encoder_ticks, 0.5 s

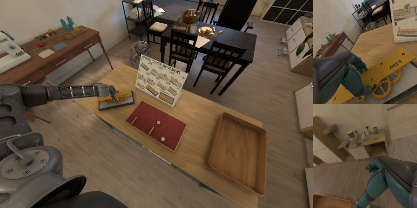R joints -56 11 68 144 54 -58 86, 254 -553 293, 78 25 -57, 9 -95 -29, 96, tips 15 -12 123, 21 106 124, 4 106 125, -13 107 122. L joints 52 91 -88 102 35 -49 93, 417 613 94, -2 2 -100, -64 -77 0, 42, tips 15 -22 124, 24 -79 126, 7 -80 126, -10 -43 56. Torso joints 417. Base. Head 36 59. Camera 215 40 786, 42 31 -85, 59 -81 0
1413,2167,2826,3685,2667,1388,3031,96,15,-12,123,21,106,124,4,106,125,-13,107,122,2637,3085,1049,3207,2446,1495,3110,42,15,-22,124,24,-79,126,7,-80,126,-10,-43,56,417,0,0,2048,2458,2716

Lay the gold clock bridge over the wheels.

1413,2167,2824,3685,2666,1389,3031,96,15,-12,123,21,106,124,4,106,125,-13,107,122,2638,3079,1053,3193,2456,1495,3103,27,19,-51,115,22,-65,123,5,-65,122,-10,-43,56,418,0,0,2048,2457,2716
